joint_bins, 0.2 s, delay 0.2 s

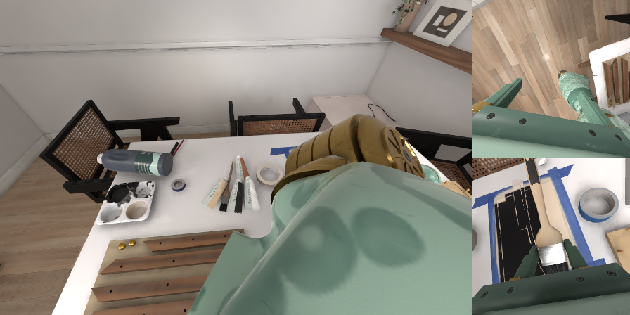R joints -47 -4 80 105 81 -63 -2, -76 -639 828, 29 -52 -80, -87 -49 0, 50. L joints 7 135 0 104 163 -94 38, 385 432 1181, 0 0 -100, 0 -100 0, 110. Torso joints 325. Base. Head -62 45. Camera 109 -71 1363, 33 -62 -71, -88 -47 0

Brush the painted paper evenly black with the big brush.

130 135 126 123 125 128 131 93 128 128 128 128 128 128 128 255 128 128 128 128 128 128
